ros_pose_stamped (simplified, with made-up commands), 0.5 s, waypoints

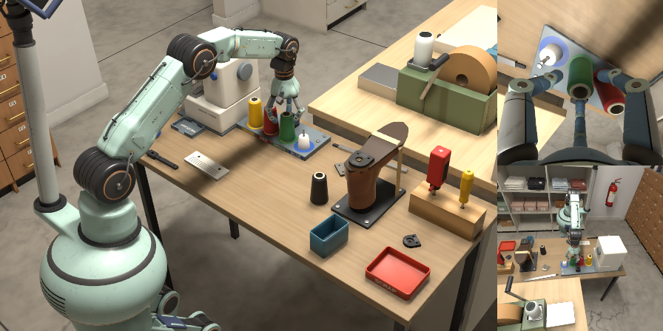R 614 -46 910, -1 -2 -100, 0 100 -2, 60, tips 0 -38 147, 33 19 146, -32 19 147. Base. Camera -588 -1104 2025, 54 56 -63, 68 -73 -7
pose: {position: {x: 0.6141, y: -0.0457, z: 0.9104}, orientation: {x: -0.001, y: -1.000, z: 0.012, w: 0.004}}
gripper: {position: 0.0596}
thumb: {thumb_x: 0.0000, thumb_y: -0.0380, thumb_z: 0.1470}
index: {index_x: 0.0331, index_y: 0.0190, index_z: 0.1464}
middle: {middle_x: -0.0321, middle_y: 0.0188, middle_z: 0.1469}
base: {forward: 0.0000, left: 0.0000, turn_left: 0.000}

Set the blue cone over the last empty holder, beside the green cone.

pose: {position: {x: 0.5326, y: -0.0074, z: 0.9538}, orientation: {x: 0.004, y: -1.000, z: 0.008, w: 0.003}}
gripper: {position: 0.0701}
thumb: {thumb_x: 0.0000, thumb_y: -0.0432, thumb_z: 0.1461}
index: {index_x: 0.0367, index_y: 0.0215, index_z: 0.1463}
middle: {middle_x: -0.0371, middle_y: 0.0218, middle_z: 0.1469}
base: {forward: -0.0001, left: 0.0000, turn_left: 0.000}
